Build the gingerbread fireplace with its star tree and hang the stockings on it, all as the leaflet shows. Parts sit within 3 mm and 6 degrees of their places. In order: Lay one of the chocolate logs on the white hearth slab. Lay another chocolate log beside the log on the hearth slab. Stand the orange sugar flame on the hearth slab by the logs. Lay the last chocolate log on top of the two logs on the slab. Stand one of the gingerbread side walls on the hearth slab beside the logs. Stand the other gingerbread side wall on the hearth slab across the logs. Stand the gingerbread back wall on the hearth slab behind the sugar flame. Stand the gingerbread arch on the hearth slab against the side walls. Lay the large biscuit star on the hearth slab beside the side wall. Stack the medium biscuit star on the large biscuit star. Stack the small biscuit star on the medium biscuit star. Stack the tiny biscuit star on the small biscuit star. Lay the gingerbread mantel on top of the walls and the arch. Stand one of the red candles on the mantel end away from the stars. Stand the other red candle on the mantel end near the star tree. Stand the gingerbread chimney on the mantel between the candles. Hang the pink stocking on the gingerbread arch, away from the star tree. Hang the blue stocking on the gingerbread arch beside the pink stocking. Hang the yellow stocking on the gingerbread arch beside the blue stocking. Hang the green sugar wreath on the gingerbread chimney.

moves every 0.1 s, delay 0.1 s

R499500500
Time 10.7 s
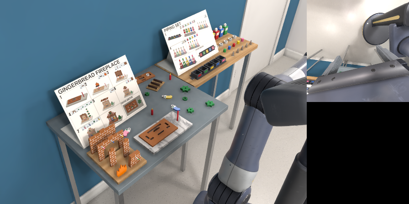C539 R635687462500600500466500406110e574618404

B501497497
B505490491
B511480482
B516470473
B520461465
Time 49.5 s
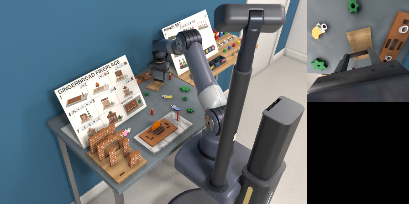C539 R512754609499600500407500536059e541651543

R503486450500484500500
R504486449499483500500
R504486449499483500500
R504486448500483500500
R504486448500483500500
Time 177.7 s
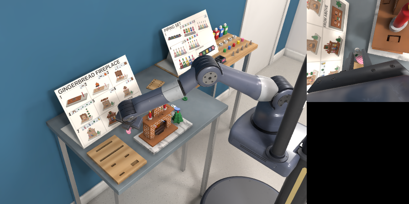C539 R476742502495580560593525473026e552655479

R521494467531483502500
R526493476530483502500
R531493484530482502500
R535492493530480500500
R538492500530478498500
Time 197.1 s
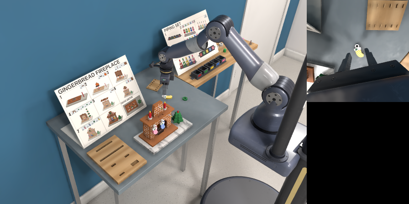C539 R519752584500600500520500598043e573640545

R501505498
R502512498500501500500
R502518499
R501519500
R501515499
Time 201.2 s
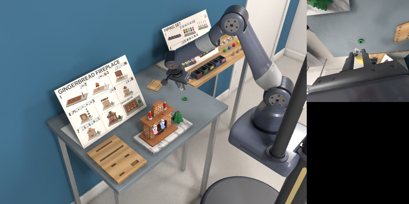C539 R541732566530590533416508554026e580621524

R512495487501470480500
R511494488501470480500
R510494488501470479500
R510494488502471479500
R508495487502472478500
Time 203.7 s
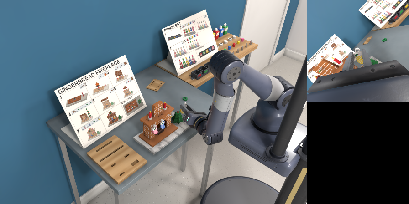C539 R537728523456506589584538539026e564640471

R483515466517481482500
R483514471514484486500
R485512480510488491500
R487509493506493495500
R489506502503496498500
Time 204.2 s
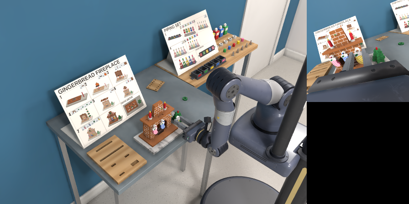C539 R528736508432499573573501568026e561652461

R494503505
R499500502500500500500
hold
hold
R497500504499500500500
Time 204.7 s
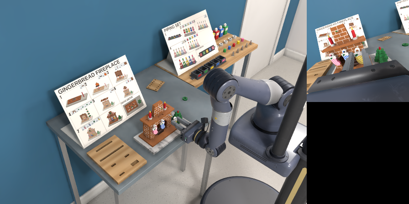C539 R526736509431499573573500569026e560653463

R494500507498500501500
R493500507
R494499506
R495499506
R495500507
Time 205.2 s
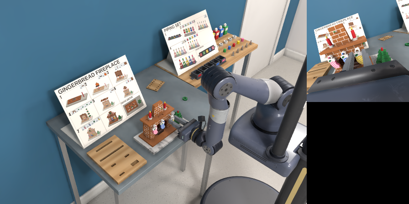C539 R523736512431500573573502569026e558653466

R495501507
R496501505
R498501503
hold
hold
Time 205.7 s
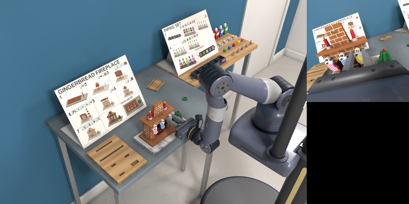C539 R520737514431500573573502569026e557653470

hold
R501499500500500500510
hold
hold
R501500501
hold
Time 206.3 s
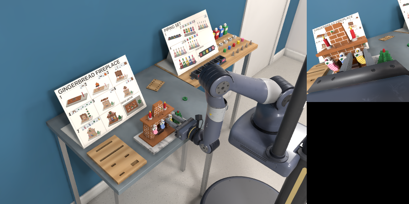C539 R520737514431500573573502569036e557653470

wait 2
R507499495
R512497490499501501500
R513489491495505503500
R511481496491509506500
R511473500485513509500
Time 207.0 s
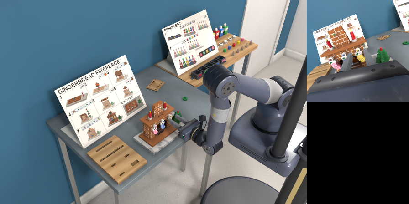C539 R524734511435501576576507565036e560651465

R512469503480517512508
R513473509476521513500
R513482515476523513500
R513491523477525512500
R514500528478527511500
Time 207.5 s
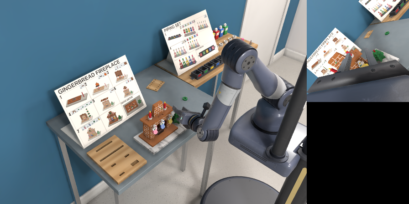C539 R532722517467526591586548518044e575626474

R514507532479529511500
R514511534480529511500
R513513534482529511500
R513512533483529511500
R512512532483530512500
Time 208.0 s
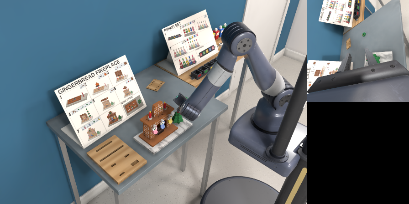C539 R539727535507555583566560455044e576621492

R512512530484530514500
R511513529485530514500
R510513528485530514500
R508513528486530515500
R508513528487530516500
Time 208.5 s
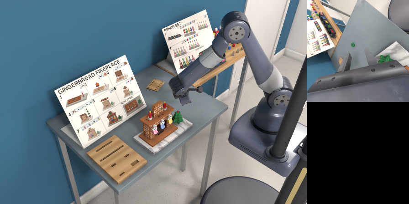C539 R544734549527578556518553417044e577620507

R507514528488530516500
R505514528489530516500
R505515528490531516500
R504515528490531516500
R503515528491532516500
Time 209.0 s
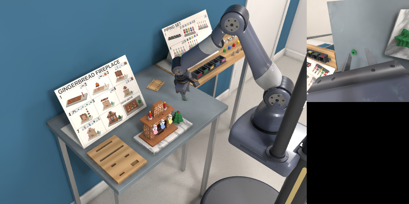C539 R547742564523595522454531417044e581621525

R502515528492531515500
R502515526493528514500
R501513523494525512500
R501510517496519509500
R500506511498512506500
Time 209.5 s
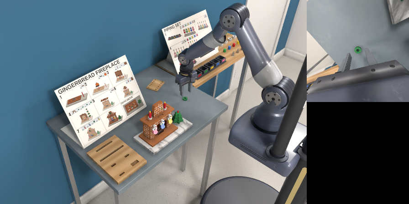C539 R547750578504600502413504450044e585625541

R500503505499505503500
R501500501
R501499499500500500500
R501499499
R501501500
R502506499
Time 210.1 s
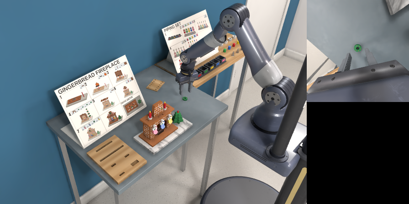C539 R547751580500600500410500457044e586627544

R502512498
R502517498
R501519500
R501516500
R501511500
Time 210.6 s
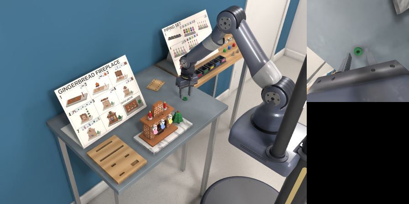C539 R547759580500600500410500457044e583631547

R501505499
hold
hold
R501499500500500500479
hold
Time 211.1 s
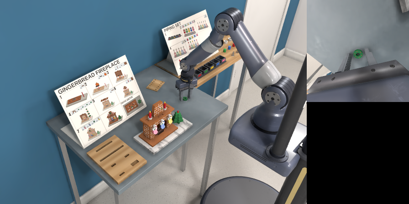C539 R547762579500600500410500457044e582633548

hold
hold
hold
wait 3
R501490499500499500500
R501480497501495499500
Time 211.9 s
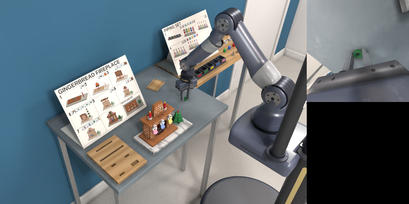C539 R547760580500600500410500456027e582632547

R503469492504486496500
R504462487507477492500
R504457483510471489500
R503457482511468488500
R502462480511467487500
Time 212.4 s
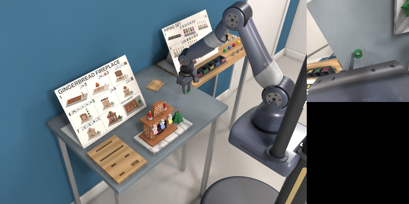C539 R548743573510598514433517428027e586622536

R500469479511468485500
R497478477511469484500
R494485476510469483500
R493491475510470483500
R492494474510470482500
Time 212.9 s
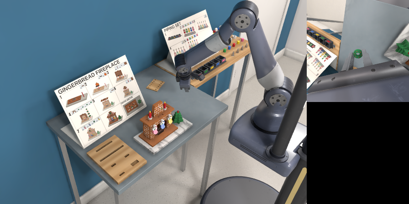C539 R546729560522586545499547412027e586615516

R491495473511470482500
R490495474512470483500
R489495474513471483500
R489495473514472483500
R488494472515471483500
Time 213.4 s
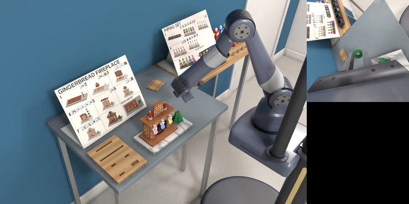C539 R539727545514565574560554441027e579618501

R487493472516471484500
R486492471517471485500
R485492470518472486500
R484491469519472487500
R484491468520472487500
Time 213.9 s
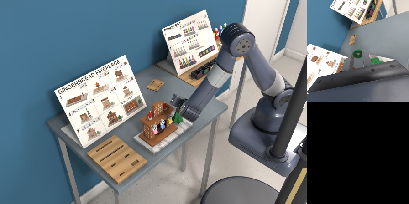C539 R531722529483537591592540500027e574624484

R483491465521472488500
R482491463522473490500
R482490462521474492500
R483491462521475493500
R485493470517480496500
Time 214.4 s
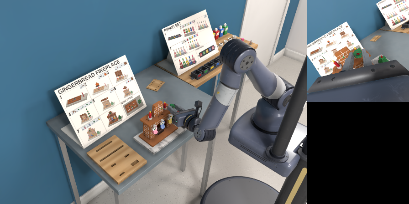C539 R521718510447511584585514551027e573629472

R487495478513484498500
R488498492508491499500
R490501502504496499500
R494501505
R498500502500499500500
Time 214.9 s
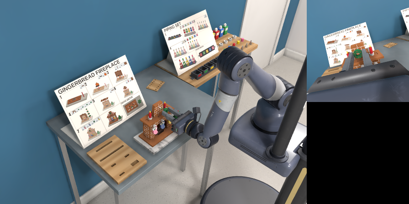C539 R514717504432500573573500568027e570634468

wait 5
R501500501
hold
hold
hold
R497499505499500500500
R494499508499500499500
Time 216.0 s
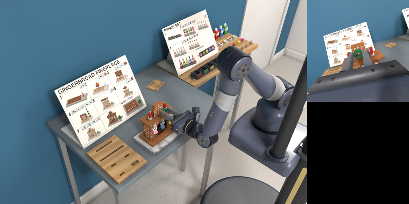C539 R514717504431500573573500569027e570634469

R493500509499500499500
R494500507
R494499507
R494499508
R495501506
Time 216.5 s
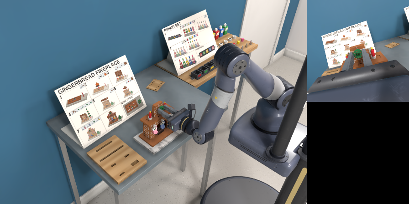C539 R510717509431501573573500569027e568634473

R497503504
hold
hold
hold
R501500501500500500510
hold
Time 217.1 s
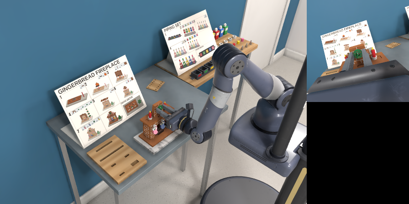C539 R509718510431501573573500569028e567635474

hold
hold
R504499498
R508499493
R513497487
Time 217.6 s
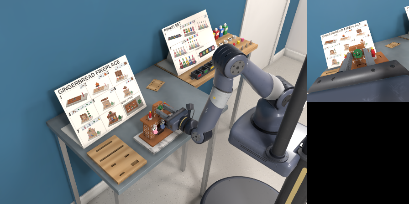C539 R510718509431501573573500569037e567635473

R519494483500501500500
R523491478
R526487474
R526486475500500500540
R523488478500500500540
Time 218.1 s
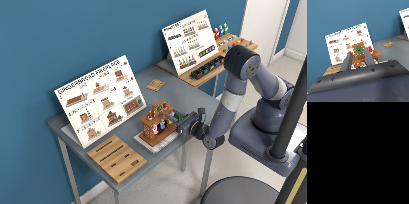C539 R521713497431501573573500569037e575631465

R518491484500500500540
R513493488500500500540
R507497494500500500533
R503499498
hold
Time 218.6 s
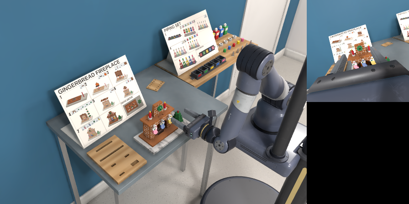C539 R528710489431502573573500569079e583627459

hold
hold
hold
hold
hold
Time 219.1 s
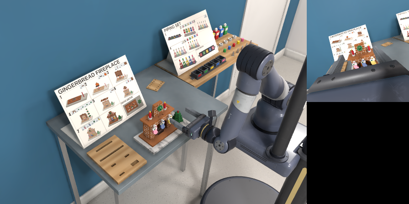C539 R528710489431501573573500569090e583627459

R501499501
hold
hold
hold
